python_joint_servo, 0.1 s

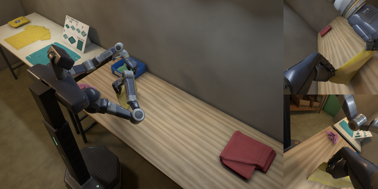R joints 47 68 -66 107 98 -92 -40, 377 -106 1006, 1 -4 -100, -14 99 -4, 2, tips 15 35 125, 21 53 126, 4 52 126, -13 47 122, -28 49 109. L joints -1 77 -42 53 74 -88 -42, 571 -72 1052, 1 -3 -100, -8 100 -3, 0, tips 15 -40 125, 21 -53 127, 4 -51 125, -13 -47 122, -28 -49 109. Torso joints 573. Base. Camera -460 -1228 2305, 50 52 -69, 68 -73 -6
right.servo_j([0.823, 1.186, -1.156, 1.871, 1.712, -1.607, -0.703])
right.gripper.move(0.002)
right.move_thumb(0.015, 0.035, 0.125)
right.move_index(0.021, 0.053, 0.126)
right.move_middle(0.004, 0.052, 0.126)
right.move_ring(-0.013, 0.047, 0.122)
right.move_little(-0.028, 0.049, 0.109)
left.servo_j([-0.013, 1.348, -0.734, 0.918, 1.295, -1.536, -0.740])
left.gripper.move(0.000)
left.move_thumb(0.015, -0.040, 0.125)
left.move_index(0.021, -0.053, 0.127)
left.move_middle(0.004, -0.051, 0.125)
left.move_ring(-0.013, -0.047, 0.122)
left.move_little(-0.028, -0.049, 0.109)
torso.move(0.573)
base.move(0.000, 0.000, 0.000)

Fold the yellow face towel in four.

right.servo_j([0.754, 1.178, -1.189, 1.886, 1.656, -1.568, -0.637])
right.gripper.move(0.000)
right.move_thumb(0.019, 0.069, 0.109)
right.move_index(0.019, 0.032, 0.117)
right.move_middle(0.005, 0.042, 0.120)
left.servo_j([0.062, 1.283, -0.716, 1.003, 1.303, -1.552, -0.757])
left.move_thumb(0.019, -0.074, 0.108)
left.move_index(0.019, -0.032, 0.117)
left.move_middle(0.005, -0.042, 0.120)
left.move_ring(-0.013, -0.048, 0.122)
left.move_little(-0.028, -0.049, 0.110)
